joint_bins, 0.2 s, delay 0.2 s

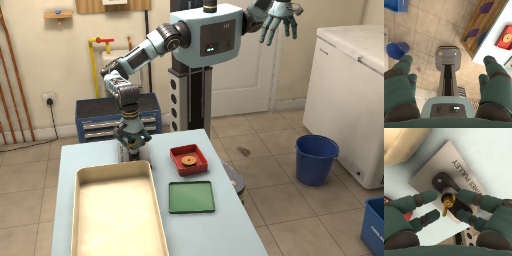R joints -23 60 35 98 64 -102 144, 337 -557 65, -1 0 -100, -89 -46 0, 26, tips 19 -21 108, 19 21 109, -19 21 109, -19 -21 109. L joints 142 -3 -125 52 -29 100 -46, 475 2 421, 0 0 -100, 0 -100 0, 112, tips 19 66 131, 19 -66 131, -19 -66 131, -19 66 131. Torso joints 670. Base. Camera 1440 -1035 859, -71 48 -52, 56 83 0

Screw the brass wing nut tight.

117 136 131 128 136 135 41 62 128 128 128 128 128 128 128 128 128 128 128 128 128 128 128 127 128 129 128 255 128 128 128 128 128 128 128 128 128 128 128 128 127 128 128 128
